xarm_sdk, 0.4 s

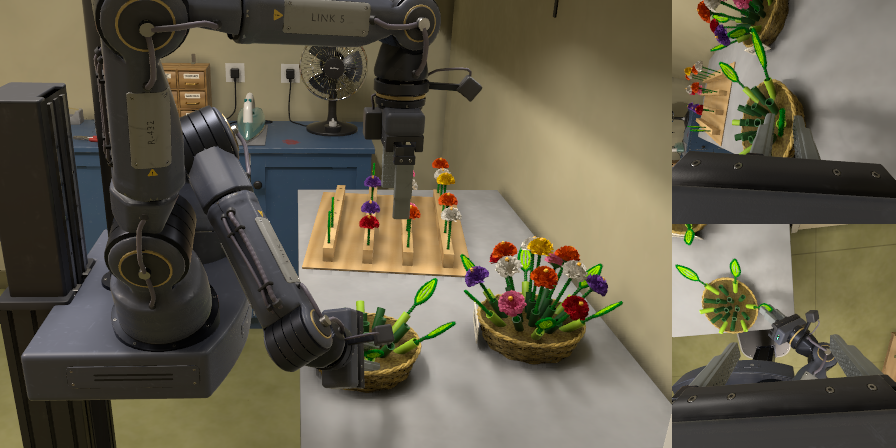R 390 -218 1203, 0 0 -100, 0 -100 0, 110. L 375 -161 913, 52 66 -55, -1 -64 -77, 22. Base. Camera 256 -1080 1512, 6 92 -38, 100 -6 2
right.set_servo_cartesian([389.7, -217.8, 1203.4, -179.9, 0.1, -0.1])
right.set_gripper_position(850)
left.set_servo_cartesian([375.3, -161.4, 913.1, -125.6, -18.9, -25.1])
left.set_gripper_position(167)
base.move(0.0, 0.0, 0.0)

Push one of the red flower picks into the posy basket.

right.set_servo_cartesian([389.6, -218.0, 1203.4, -180.0, 0.1, -0.1])
left.set_servo_cartesian([349.6, -163.6, 968.2, -127.3, -19.1, -23.9])
left.set_gripper_position(476)
base.move(0.1, 0.0, 0.0)
